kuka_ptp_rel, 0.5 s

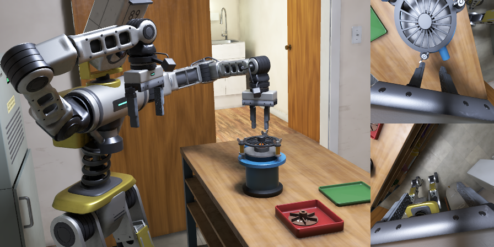R joints 143 48 -104 119 -47 97 -111, 296 -170 1224, 0 0 -100, 0 -100 0, 110. L joints 96 74 -86 104 -86 99 -60, 406 374 1063, 0 0 -100, -100 2 0, 34. Torso joints 461. Base. Camera 910 -1142 1497, -45 86 -25, 89 45 -6

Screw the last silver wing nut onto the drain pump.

R: PTP_REL {A1 -0.10, A2 0.00, A3 -0.06, A4 0.20, A5 -0.12, A6 -0.20, A7 0.10}
L: PTP_REL {A1 -0.19, A2 -1.70, A3 1.50, A4 -1.19, A5 0.24, A6 1.26, A7 44.25}
L: GRIP(30.4)
SET_torso({t1 1.4})
